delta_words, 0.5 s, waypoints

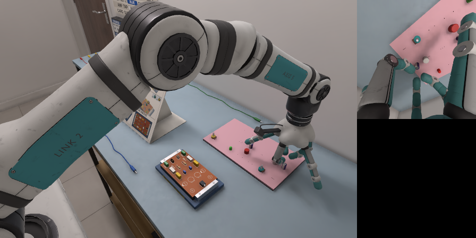R 287 545 479, -1 100 0, 78 1 62, 19, tips 0 -18 133, 112 -37 130, 10 14 133, -10 14 133, -113 -36 129. Base. Camera 1403, -4 61 79, 100 7 0

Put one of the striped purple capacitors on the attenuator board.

R right 5 down 7 away 2 tipaway 0 close 1t500500500i500500500m500500500r500500500l500500500 B500500500
